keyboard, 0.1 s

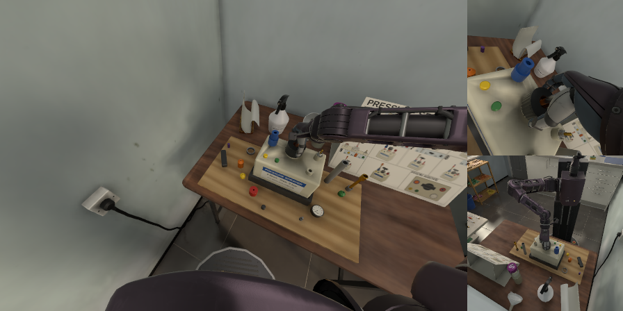R 208 410 348, 0 100 -1, 7 1 100, 62, tips 13 2 105, 20 77 105, 5 77 106, -8 33 54, -18 33 49. Base. Camera 611, 0 80 60, 100 0 0

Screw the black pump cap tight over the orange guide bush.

> a1 q8 x1 ring 0 0 1
